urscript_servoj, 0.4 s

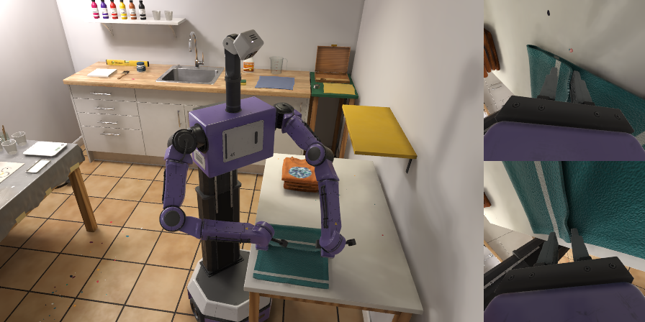R joints 36 32 110 96 54 94 -24, 325 -21 35, -45 39 -80, 60 -53 -60, 28. L joints 82 -2 35 42 -21 -105 -63, 494 175 35, -46 39 -80, 60 -52 -60, 28. Torso joints 833. Base. Camera 1148 -656 1094, -72 46 -53, 54 84 0
servoj([0.6287, 0.5499, 1.9218, 1.6757, 0.9348, 1.6407, -0.4223]) # right
rq_move(179) # right
servoj([1.4269, -0.0316, 0.6187, 0.7408, -0.3687, -1.8268, -1.1031]) # left
rq_move(178) # left
set_torso([0.833])
set_base([0.000, 0.000, 0.0000])

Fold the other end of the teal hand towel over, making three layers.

servoj([0.6948, 0.6019, 1.9114, 1.7026, 0.8960, 1.6636, -0.4210]) # right
rq_move(171) # right
servoj([1.4251, -0.0774, 0.6450, 0.6468, -0.3756, -1.7804, -1.1482]) # left
rq_move(170) # left
set_base([0.000, 0.000, -0.0003])
